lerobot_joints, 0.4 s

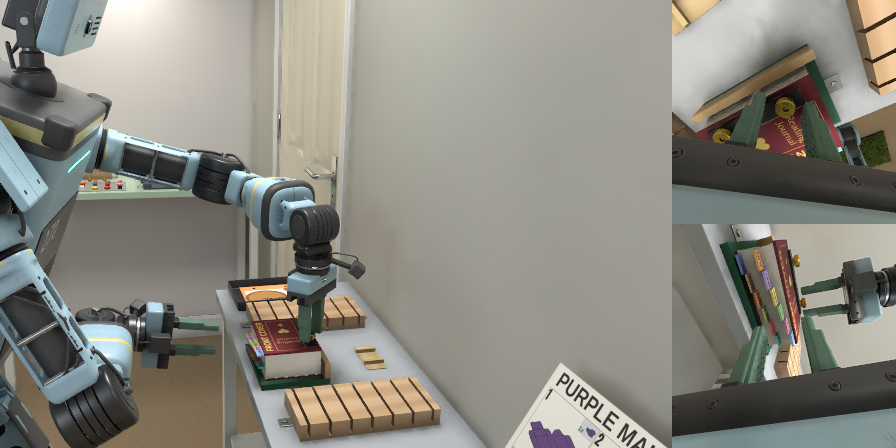R joints 52 12 -101 109 -54 -95 -1, 358 43 73, 98 15 -14, 14 3 99, 36. L joints 95 11 -86 71 76 -86 -153, 546 34 89, 0 -1 -100, -55 -84 1, 38. Torso joints 453. Base. Camera 411 -1245 665, 13 95 -27, 99 -12 4
{"right_j1.pos": 51.5, "right_j2.pos": 11.7, "right_j3.pos": -101.4, "right_j4.pos": 109.4, "right_j5.pos": -54.0, "right_j6.pos": -94.7, "right_j7.pos": -1.1, "right_grip.pos": 33, "left_j1.pos": 95.4, "left_j2.pos": 11.0, "left_j3.pos": -85.7, "left_j4.pos": 71.1, "left_j5.pos": 75.6, "left_j6.pos": -86.0, "left_j7.pos": -153.4, "left_grip.pos": 34, "t1.pos": 453.5, "forward.pos": 0.0, "left.pos": 0.0, "turn_left.pos": 0.0}

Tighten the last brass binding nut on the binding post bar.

{"right_j1.pos": 51.5, "right_j2.pos": 11.6, "right_j3.pos": -101.4, "right_j4.pos": 109.3, "right_j5.pos": -54.1, "right_j6.pos": -94.7, "right_j7.pos": -1.1, "right_grip.pos": 33, "left_j1.pos": 98.2, "left_j2.pos": 14.7, "left_j3.pos": -84.7, "left_j4.pos": 78.5, "left_j5.pos": 76.6, "left_j6.pos": -88.5, "left_j7.pos": -150.1, "left_grip.pos": 45, "t1.pos": 453.8, "forward.pos": -0.1, "left.pos": 0.1, "turn_left.pos": 0.0}
